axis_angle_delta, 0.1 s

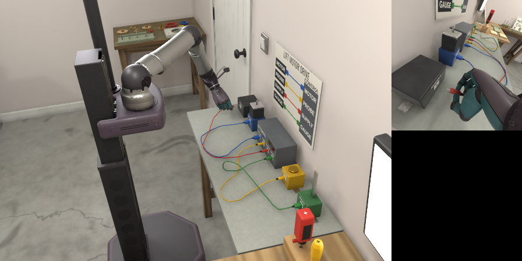R 520 320 40, 39 2 -92, 6 -100 0, 1, tips 18 35 105, 19 57 107, 7 45 63, -10 43 56, -22 41 51. Base. Camera 83 -1287 1044, 12 82 -56, 98 -19 -7

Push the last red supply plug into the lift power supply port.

position: 1.8 0.1 -0.7; rotation: 0.09 0.05 -0.99 4.5; gripper: 0.0; thumb: 0.1 1.1 -0.6; index: 0.2 -1.2 -0.7; middle: 0.0 0.0 0.0; ring: 0.0 -0.1 0.0; little: 0.1 -0.1 0.1
